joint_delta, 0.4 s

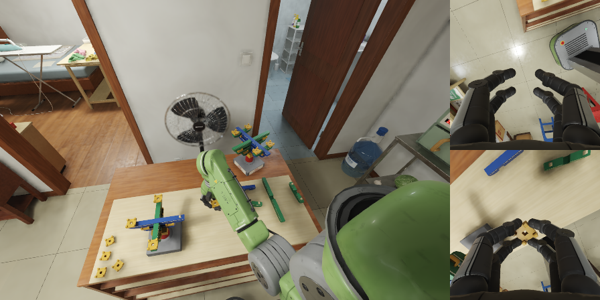R joints -7 -27 79 57 125 141 -92, 459 -155 1011, 0 -1 -100, -72 -69 0, 8, tips 19 -11 146, 18 13 146, -18 11 146, -18 -13 146. L joints 51 -23 80 57 63 -152 69, 327 499 1045, 0 0 -100, -55 -84 0, 31, tips 18 24 146, 18 -23 146, -18 -24 147, -18 24 146. Torso joints 834. Base. Head -25 45. Camera 106 -34 1684, 64 -30 -70, -42 -91 0

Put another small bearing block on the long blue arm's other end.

R363587483464448572658492t499506497i500492497m500491496r500507497 L500500500500501500500501t500500500i500500500m500500500r500500500 B500500500 E500500
